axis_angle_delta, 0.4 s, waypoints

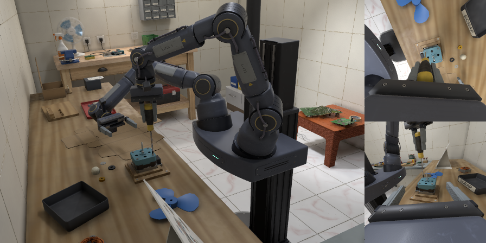R 468 -208 131, -26 96 -7, 97 26 0, 110. L 406 -22 230, 0 0 -100, 93 -37 0, 29. Base. Camera 727 977 640, -38 -84 -38, -90 43 -5

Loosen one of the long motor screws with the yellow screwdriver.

right position: 0.0 0.0 0.0
left position: -0.3 -0.1 -0.2; rotation: 0.00 0.00 1.00 50.0; gripper: 0.0
base: 0.0 0.0 0.0
